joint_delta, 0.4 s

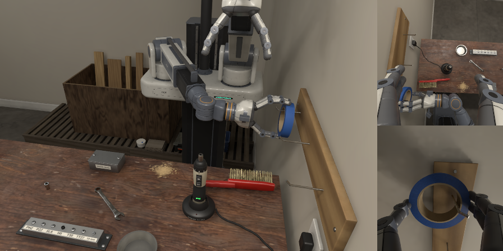R joints -28 86 123 89 -62 -99, 527 330 1161, -1 100 -5, -10 5 99, 103, tips 0 -62 146, 12 58 147, -12 58 147. L joints 0 130 233 0 -104 90, 659 170 1408, 44 0 -90, 0 -100 0, 126, tips 0 75 145, 12 -74 147, -12 -74 147. Torso joints 700. Camera 1347 184 1613, -84 -16 -53, -19 98 1

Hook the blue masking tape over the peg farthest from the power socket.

R499498500501501498496t500499502i500501502m500501502
